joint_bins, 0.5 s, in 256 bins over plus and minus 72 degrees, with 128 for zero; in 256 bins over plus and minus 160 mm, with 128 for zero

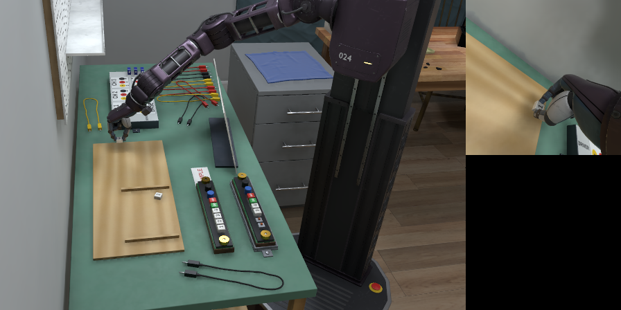R joints 2 65 -22 63 38 -36 61, 378 -602 46, 0 0 -100, 60 -80 0, 5, tips 12 26 104, 13 50 105, 6 37 53, -9 34 48, -18 35 44. Torso joints 734. Base. Camera 1384 378 896, -73 -42 -54, -54 84 7

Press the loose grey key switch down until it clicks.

128 128 128 129 128 128 128 0 128 128 128 128 128 128 128 128 128 128 129 127 128 128 128 163 128 128 128
